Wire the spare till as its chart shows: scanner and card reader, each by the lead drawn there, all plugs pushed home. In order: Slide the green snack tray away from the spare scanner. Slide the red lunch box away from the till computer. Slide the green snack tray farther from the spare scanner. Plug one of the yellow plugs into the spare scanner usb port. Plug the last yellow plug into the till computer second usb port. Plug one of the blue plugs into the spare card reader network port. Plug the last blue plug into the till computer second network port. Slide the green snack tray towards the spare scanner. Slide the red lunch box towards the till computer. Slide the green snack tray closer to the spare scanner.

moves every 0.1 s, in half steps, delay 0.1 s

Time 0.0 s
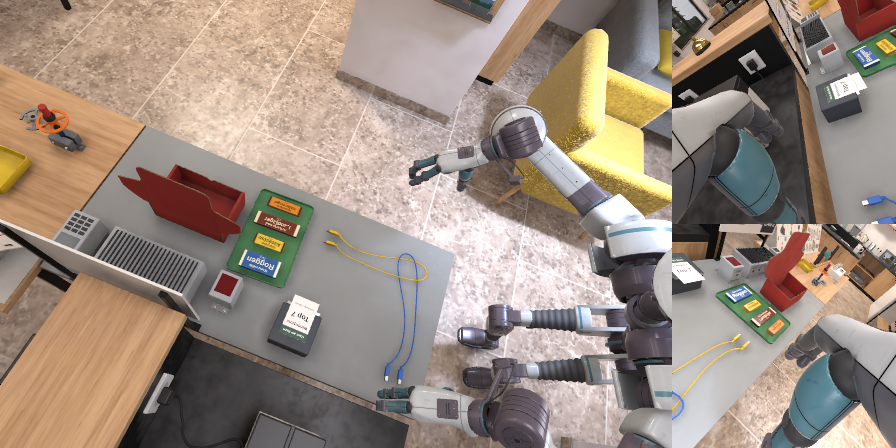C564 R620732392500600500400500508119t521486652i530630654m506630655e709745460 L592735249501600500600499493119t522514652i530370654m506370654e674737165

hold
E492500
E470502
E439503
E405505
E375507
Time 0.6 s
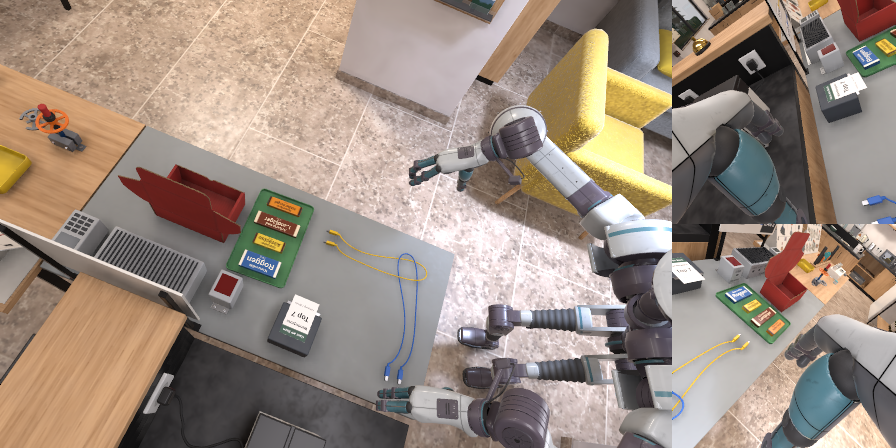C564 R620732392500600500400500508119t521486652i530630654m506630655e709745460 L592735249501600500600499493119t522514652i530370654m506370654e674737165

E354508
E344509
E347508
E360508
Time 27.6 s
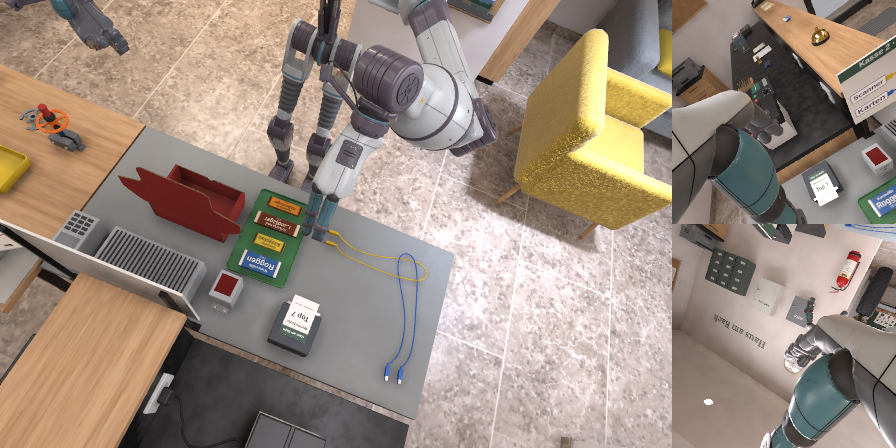C564 R418635400520416449570549447119t521486652i530630654m506630655e364669555 L531670339500600500535500594119t522514652i530370654m506370654e621685405

R469560469546500444500e500498504
R471568463550502444500e500498500
R469580455559504444500e500500491
R471578450563504447500
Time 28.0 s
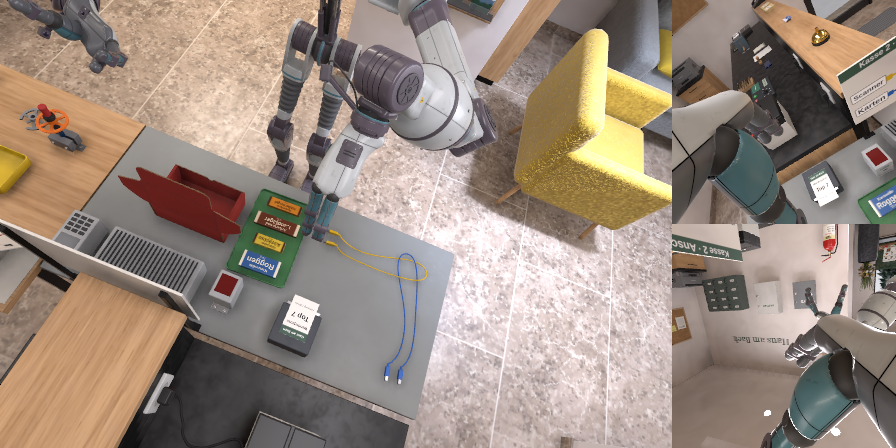C564 R410648393490435424586532461119t521486652i530630654m506630655e364669556 L531671339500600500535499594119t522514652i530370654m506370654e621685405

R475570450564504453500
R479560457561504461500
R483546466556504468500e500498469
R487538473553504472500e501500466
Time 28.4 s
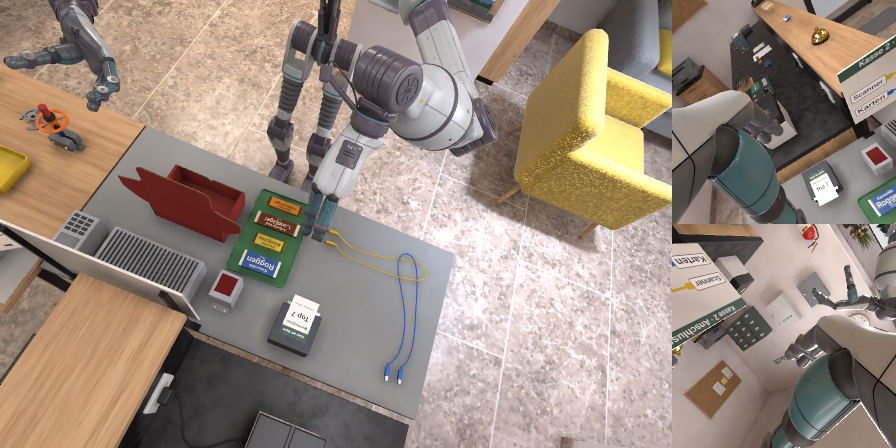C564 R404664382472479406594516469119t521486652i530630654m506630655e364669551 L531671339500600500535499594119t522514652i530370654m506370654e621685405

R491536482551504472500e501502466
R493526490548506474500e502496468
R497526499546506475500e503498470
R502522504545504473500e504498467
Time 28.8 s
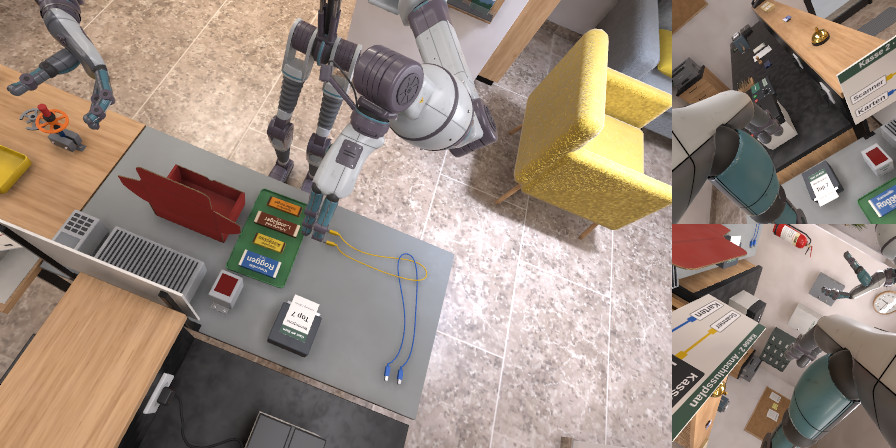C564 R402674378469519407595509470119t521486652i530630654m506630655e365669544 L531670339500600500535500594119t522514652i530370654m506370654e621685405

R505518511545504473500e504498467
R508516516544504476500e504498467
R512510521541502480500e505496469
R514506524539502480500e505496471
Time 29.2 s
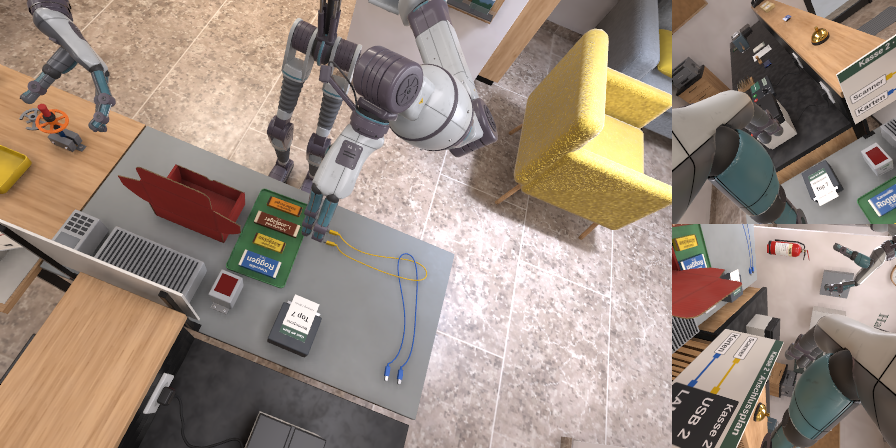C564 R403679381473551419595501469119t521486652i530630654m506630655e365669538 L531671339500600500535499594119t522514652i530370654m506370654e621685405

R514504529539502480500e505496471
R516504532538502481500e504498471
R514498533537502484500e505498473
R514496533535500485500e505498471
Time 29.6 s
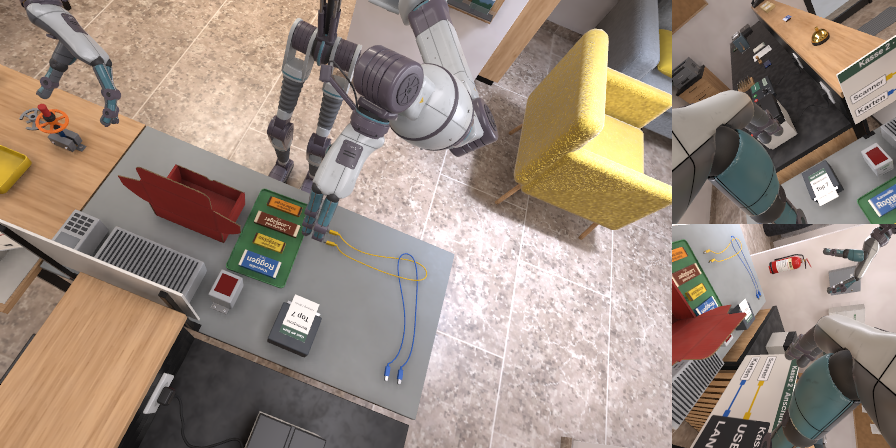C564 R406681387481574436595497468119t521486652i530630654m506630655e366668533 L531670339500600500535500594119t522514652i530370654m506370654e621685405

R514492533533500486500e505496475
R512498534532500489500e505500475
R511496532530500489500e505500475
R509492531529500490500e505498478
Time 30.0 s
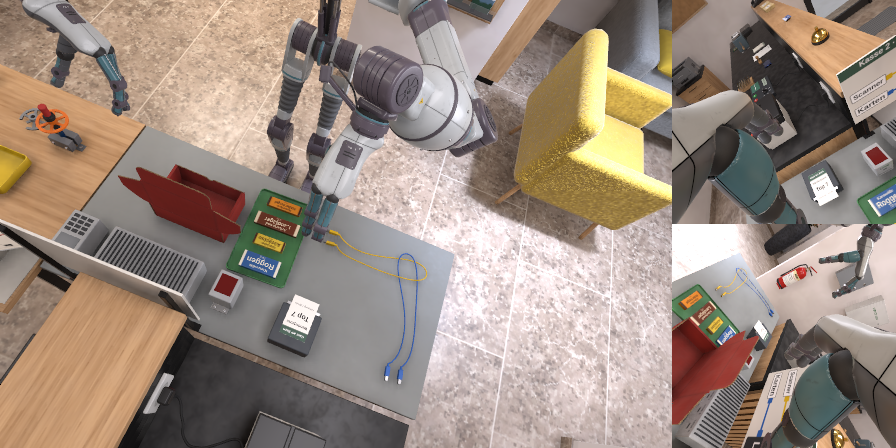C564 R409681396489589455594495467119t521486652i530630654m506630655e367668528 L531671339500600501535499594119t522514652i530370654m506370654e621685405

R509496531528500493500e505500479
R506494530526500494500e505502479
R506492526522498496500e506500481
R503498525522498496500e505502482
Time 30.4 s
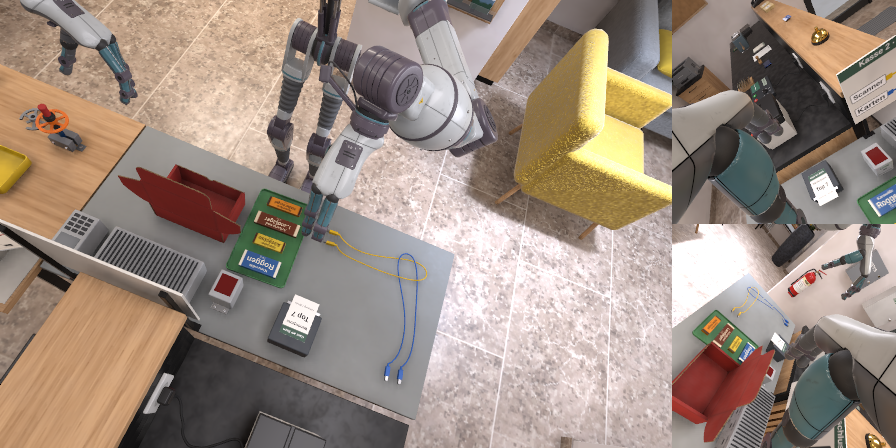C564 R411680403494596473594496466119t521486652i530630654m506630655e368668525 L531670339500600500535500594119t522514652i530370654m506370654e621685405

R503496523519500497500e504502485
R502496521516500496500e503502487
R502496517514500497500e504500489
R501496515514500497500e504500489
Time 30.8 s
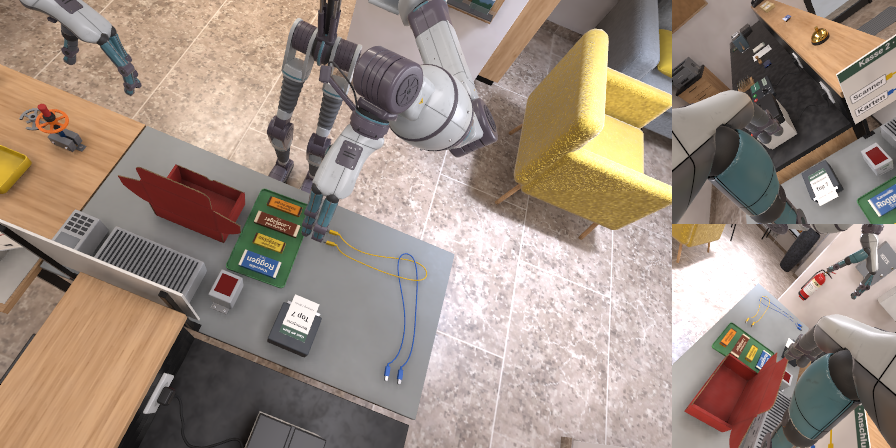C564 R412679409497599486594498466119t521486652i530630654m506630655e369669522 L531671339500600500535500594119t522514652i530370654m506370654e621685405

R502498513513500498500e504500489
R501498511509500500500e503502492
R501498506506500499500
R500498504
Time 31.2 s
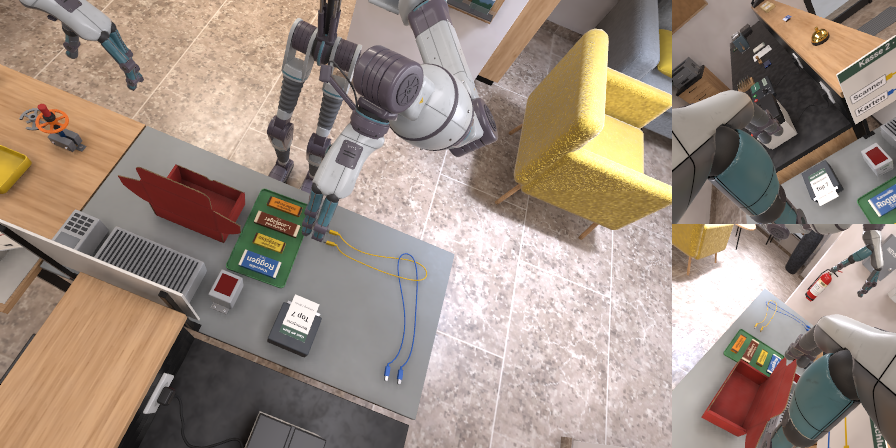C564 R412678412498600494594500466119t521486652i530630654m506630655e369669520 L531670339500600500535500594119t522514652i530370654m506370654e621685405

hold
hold
hold
R502514499501504497500t500503501i500497501m500497500 L500524504495506498500t500497501i500503501m500503500
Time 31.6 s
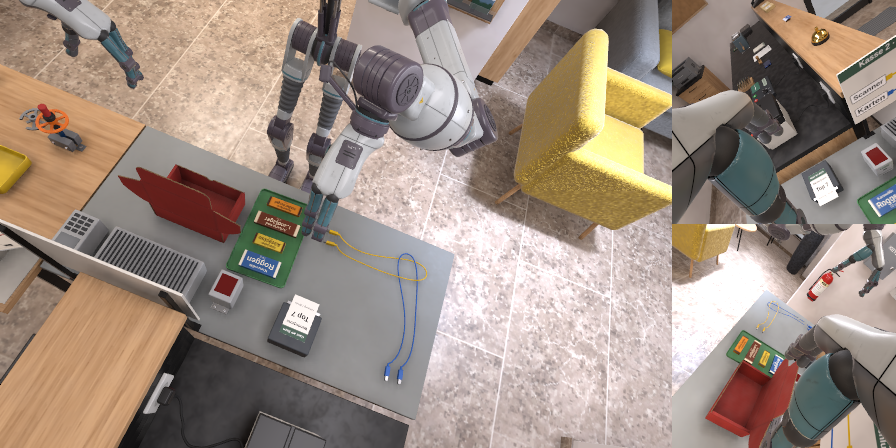C564 R412678412499600495594500466119t521486652i530630654m506630655e369669520 L531670339500600500535500594119t522514652i530370654m506370654e621685405

R504530498500508496500t500506501i500493501m500493500 L498550510487512497500t500494501i500507501m500507500
R504546496499512494500t500510501i500490501m500490500 L496582515480518496500t500491501i500510501m500510500
R506552495498516492500t500510500i500490500m500489500 L496594520475522495500t500490500i500510500m500511500
R508564494500518491500t500510500i500491500m500489500 L496606524472526494500t500490500i500509500m500511500
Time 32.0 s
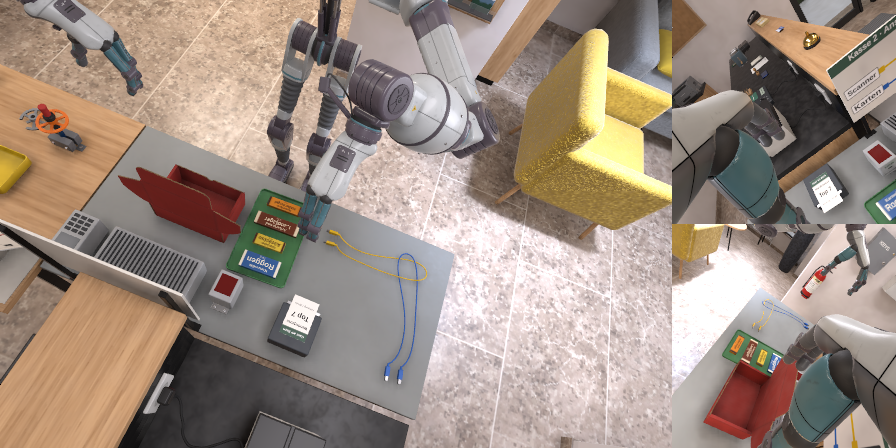C564 R413685412502600495592497460105t522495653i530620655m506622654e369671522 L530682340502599490544508590106t522506653i530380655m506379654e626691408

R510574493499520489500t500510500i500491500m500490500 L496610524472528494500t499489500i500509500m500511500
R509576491497520490500t500511500i500490500m500490500e494526534 L494610523475530495500t500489500i500510500m500510500
R510576493498518492500t500511500i500490500m500489500e494524534 L488606526475530495500t500489500i500510500m500510500e559542551
R510576493498514492500t500511500i500490500m500489500e497524526 L483600529478532495500t500489500i500510500m500511500
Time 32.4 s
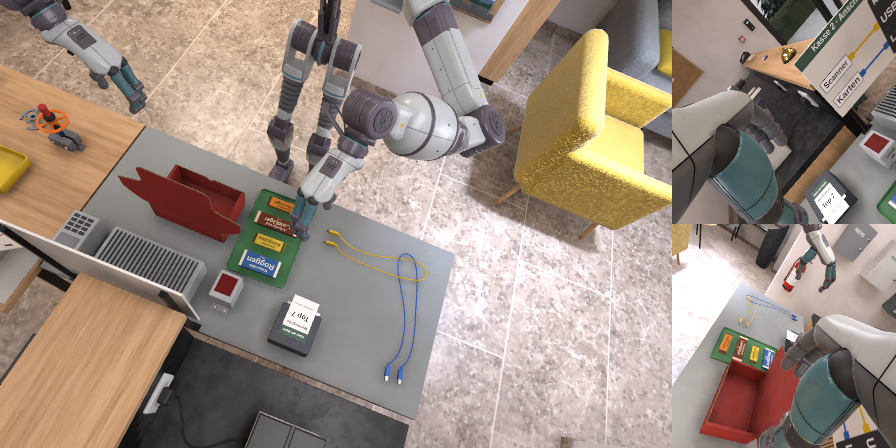C564 R415700410508600495585491448079t522508653i530607655m506608654e368678528 L529704344503595471561521576079t521492653i530393655m506392654e639703418

R509578496500510491500t500511500i500489500m500489500 L482596531480534496500t500489500i500511500m500511500
R509578496501508493500t500509500i500496500m500495500 L479594530483536497500t500490500i500511500m500511500
R511578495500506496500t500502500i500496500m500495500 L477590529487536495500t500491500i500511500m500511500
R511576495t500502500i500497500 L479590526491538495500t500491500i500511500m500511500
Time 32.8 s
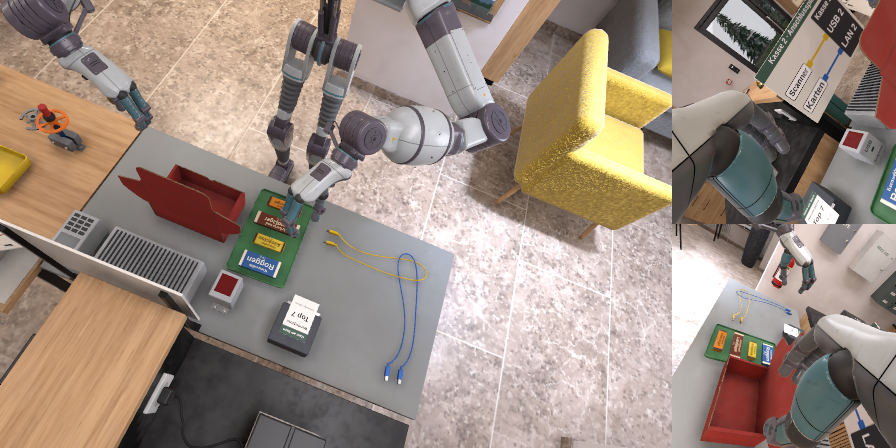C564 R418715409512599494580487442056t522520653i530597655m506597655e368683532 L525723350498590457578528556052t521479653i530406655m506406654e648710427

R512578496502498499500t500502500i500496500m500498500 L483590520497538495500t500491500i500511500m500511500
R512578496502496499500t501515498i500489498m500495499e506522495 L493588512505538493500t500490500i500506500m500505500
R511578495500494500500t500501500i500500499m499500500 L500584504511536490500t500499500m500501500
R509576496501494502500i500503500m500501500 L505578497515536490500t501492498i500508498m500504499
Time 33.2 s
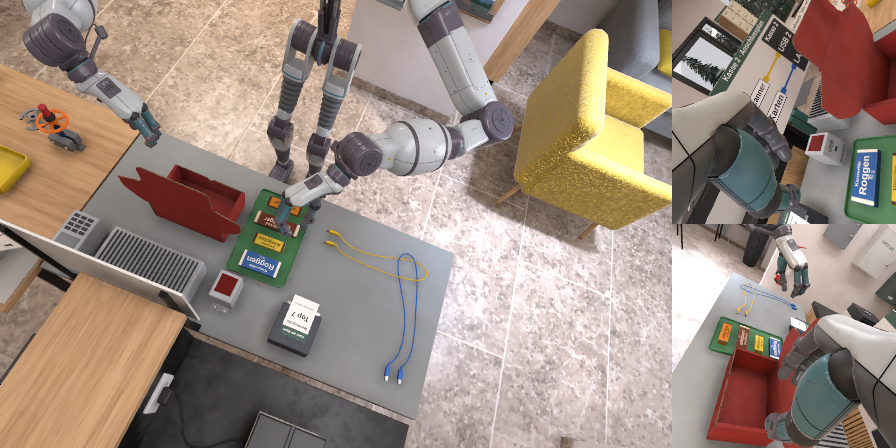C564 R420731408513599496581486443042t522528653i530589654m506592654e369689532 L522741354491590458591524533030t522468653i530418655m506417655e652712432

R510578497502492504500 L505578497519534488500t500499500i500502500m500502500
R511576495501490506500 L508574494519534488500i500501500m500501500
R510576493499488507500 L506572495521532488500t500489498i500506498m500503499
R513578494500486509500e513524476 L506574495521532488500t499500500i500499500m499500500
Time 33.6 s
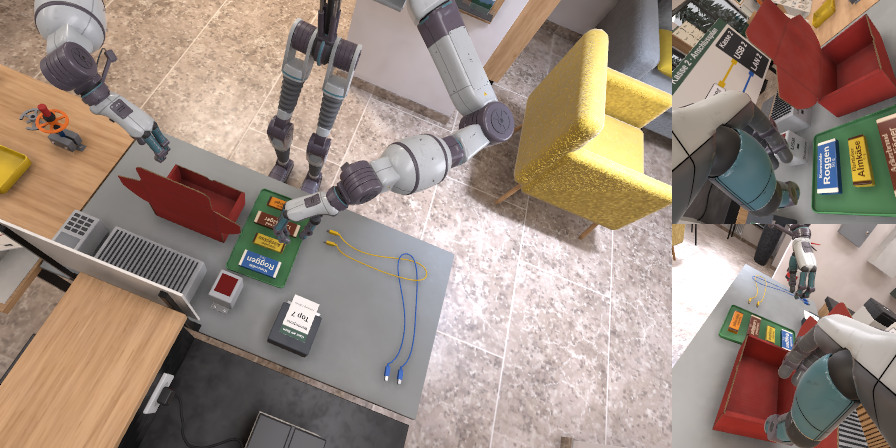C564 R422747407511599497585489448052t522522653i530594654m506594654e371695530 L523757354490595471598514511026t522466653i530421654m506419654e651709429

R513576494498484510500e513520476 L507574496521532488500t500501500m500499500
R510572493497482513500 L507576496519534488500
R510570493499482512500 L506574495518534487500
R508562494498486510500 L505572497518532487500i500499500
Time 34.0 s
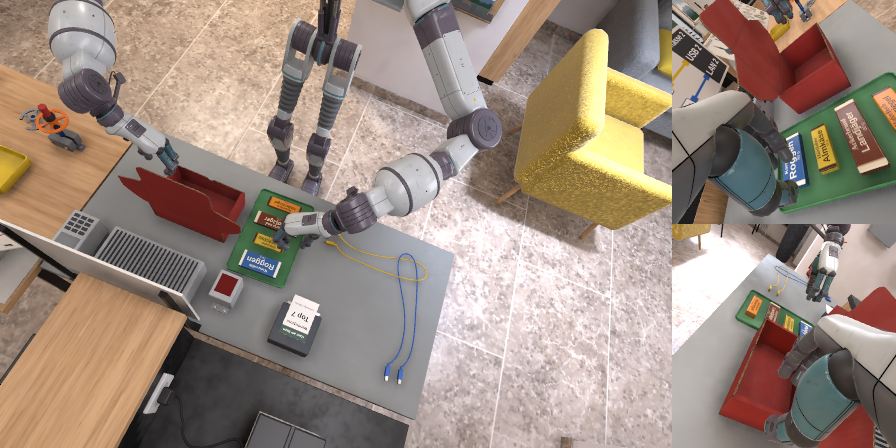C564 R424762406504600497591495459052t522522653i530594654m506594654e374700525 L525772354493599486599506489025t521465653i530420654m506419654e643713425

R508552494497488508500 L504562498516528488500
R505538497499490507500 L504548498513520489500
R506526499500494504500 L502534499508514494500
R503512501 L502518499504508496500
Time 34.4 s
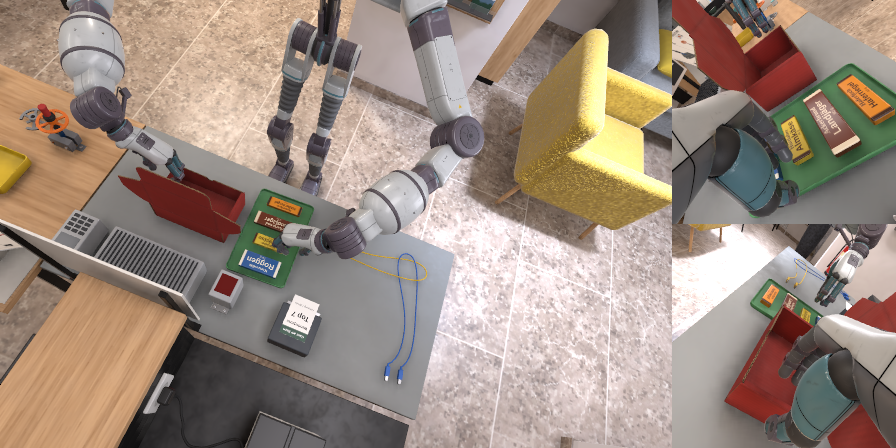C564 R425772405499600496594500466052t522522653i530594654m506594654e377704521 L526784354498600497596501472025t522465653i530419654m506419654e631717421

hold
hold
hold
R508512507 L506508513e515496504
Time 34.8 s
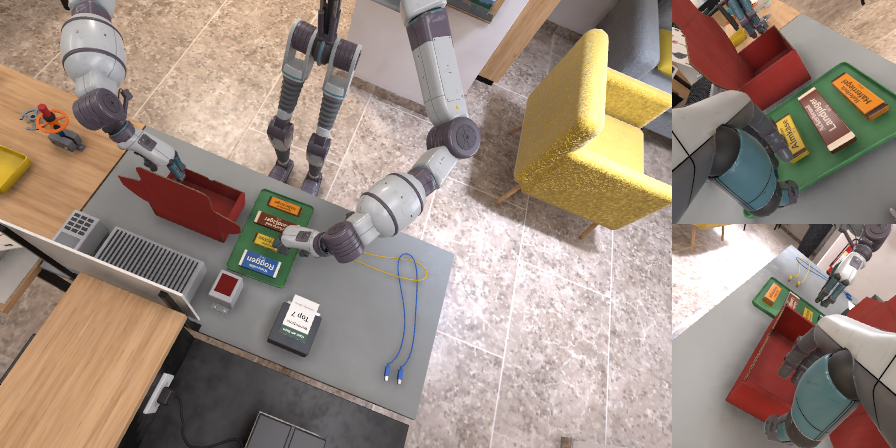C564 R426773405499600496594500466052t522522653i530594654m506594654e377705520 L526786354500600498595500469025t522465653i530419654m506419654e628717420

R517522512 L512516521500498500500
R518530513 L514522520
R511526508e501504502 L510522511
R504528504 L504524504
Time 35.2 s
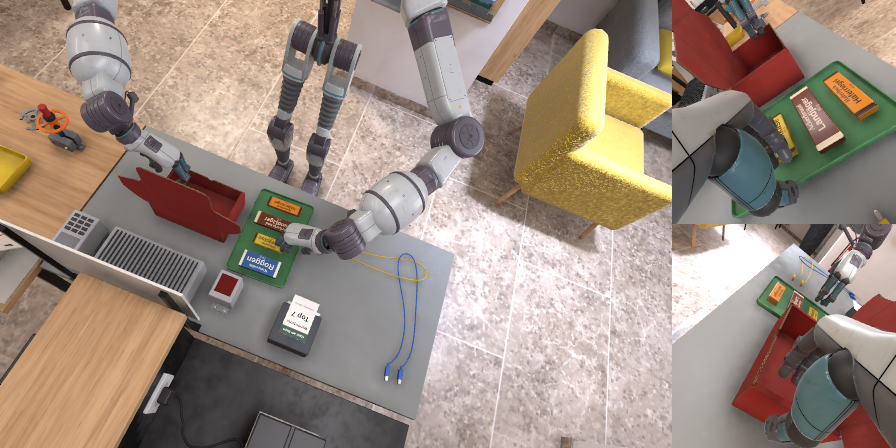C564 R428778407498600496594500466052t522522653i530594654m506594654e377707521 L528789357500600498595500470025t522465653i530419654m506419654e632718421

R501532502 L501530502
R499530498 L497528499
R499526498 L499524498
R500516500 L502514499
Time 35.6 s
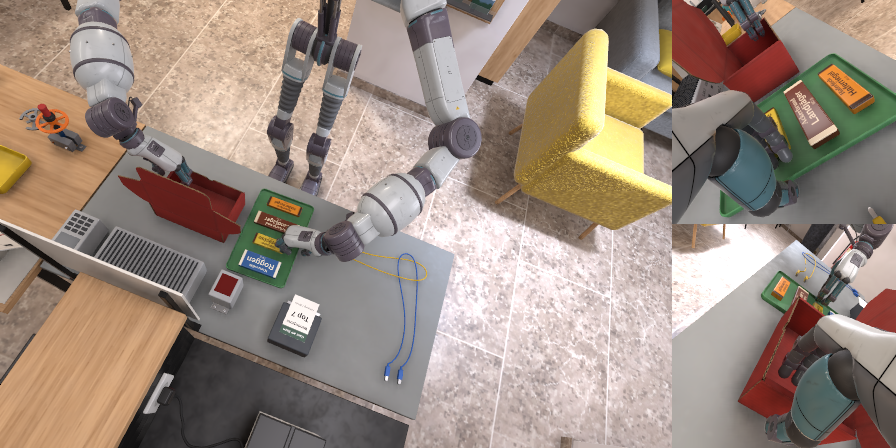C564 R428784407499600496594500466052t522522653i530594654m506594654e378708521 L528794358500600498595500470025t522465653i530419654m506419654e631720422

hold
Lm500501500
hold
hold
L500504500
